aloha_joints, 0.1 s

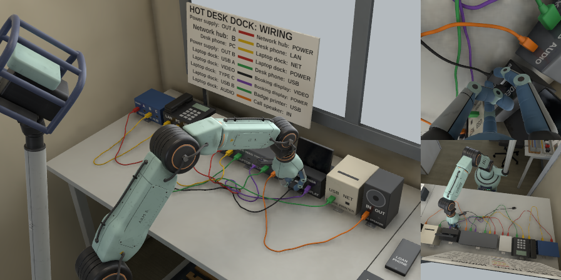R joints 18 24 74 12 55 -22, 615 -156 41, 25 2 -97, 97 0 25, 24, tips 0 28 102, 16 5 149, -15 4 149. Torso joints 41. Base. Camera -504 -883 1179, 59 56 -58, 65 -76 -7
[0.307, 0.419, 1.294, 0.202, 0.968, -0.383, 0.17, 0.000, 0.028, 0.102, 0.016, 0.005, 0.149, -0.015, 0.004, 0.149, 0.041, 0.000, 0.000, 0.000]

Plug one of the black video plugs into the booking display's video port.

[0.305, 0.425, 1.284, 0.200, 0.972, -0.380, 0.06, 0.000, 0.028, 0.102, -0.007, 0.004, 0.138, 0.007, 0.003, 0.139, 0.041, 0.000, 0.000, 0.000]
